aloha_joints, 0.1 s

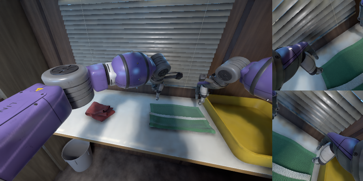R joints 135 41 -103 77 76 -57 43, 690 -215 928, 0 0 -100, 100 1 0, 20, tips 15 22 125, 15 71 126, 7 44 74, -10 40 66. L joints 128 11 -91 66 63 -72 59, 690 -3 928, 0 0 -100, -100 -1 0, 21, tips 15 -22 124, 15 -72 125, 6 -43 74, -10 -40 66. Torso joints 325. Base. Head 12 30. Camera 202 18 1230, 85 17 -50, 20 -98 0
[2.227, 0.200, -1.585, 1.146, 1.093, -1.248, 1.038, 0.22, 0.015, -0.022, 0.124, 0.015, -0.072, 0.125, 0.006, -0.043, 0.074, -0.010, -0.040, 0.066, 2.357, 0.709, -1.803, 1.349, 1.326, -1.001, 0.742, 0.21, 0.015, 0.022, 0.125, 0.015, 0.071, 0.126, 0.007, 0.044, 0.074, -0.010, 0.040, 0.066, 0.325, 0.000, 0.000, 0.000, 0.203, 0.521]

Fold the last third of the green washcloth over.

[2.219, 0.207, -1.592, 1.164, 1.076, -1.247, 1.065, 0.22, 0.015, -0.021, 0.124, 0.015, -0.071, 0.125, 0.006, -0.043, 0.074, -0.010, -0.040, 0.066, 2.345, 0.711, -1.805, 1.352, 1.316, -0.984, 0.743, 0.21, 0.015, 0.023, 0.125, 0.015, 0.071, 0.126, 0.007, 0.044, 0.074, -0.010, 0.040, 0.066, 0.325, 0.000, 0.000, 0.000, 0.203, 0.521]
